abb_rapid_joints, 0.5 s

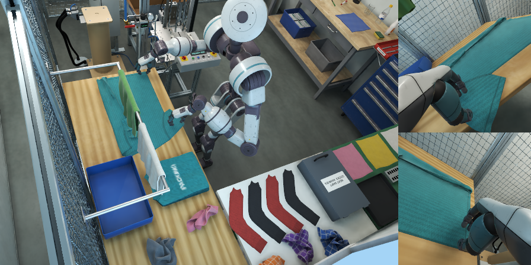R joints -13 34 18 127 28 -66 19, 443 -453 41, 3 0 -100, 98 -18 3, 32, tips 21 32 153, 30 84 155, 6 85 154. L joints 5 28 -42 140 -12 -85 43, 364 50 41, 3 -1 -100, -99 11 -3, 46, tips 21 -25 153, 30 -91 154, 6 -91 155. Torso joints 539. Base. Camera 968 1044 1669, -36 -44 -82, -90 39 19
T_ROB_R: MoveAbsJ [-13.4,34.1,18.2,126.8,27.5,-65.9,19.2], vmax, fine, tool0;
T_ROB_R: g_MoveTo 32.5;
T_ROB_R: Set_thumb [21.3,31.7,153.2];
T_ROB_R: Set_index [29.8,84.3,154.5];
T_ROB_R: Set_middle [6.0,84.7,154.4];
T_ROB_L: MoveAbsJ [4.5,28.4,-41.7,139.9,-11.6,-84.8,42.6], vmax, fine, tool0;
T_ROB_L: g_MoveTo 46.2;
T_ROB_L: Set_thumb [21.2,-24.6,153.2];
T_ROB_L: Set_index [30.2,-91.0,154.2];
T_ROB_L: Set_middle [5.7,-91.4,154.9];
Set_torso [538.9];
Set_base [0.0,0.0,0.0];

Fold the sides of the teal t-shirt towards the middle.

T_ROB_R: MoveAbsJ [-13.6,33.8,17.9,125.3,27.4,-64.2,18.5], vmax, fine, tool0;
T_ROB_R: g_MoveTo 32.8;
T_ROB_R: Set_thumb [21.3,31.3,153.3];
T_ROB_R: Set_index [29.8,84.5,154.6];
T_ROB_R: Set_middle [6.0,84.7,153.9];
T_ROB_L: MoveAbsJ [4.2,28.4,-41.6,138.3,-11.8,-83.0,42.9], vmax, fine, tool0;
T_ROB_L: g_MoveTo 46.3;
T_ROB_L: Set_thumb [21.2,-24.4,153.2];
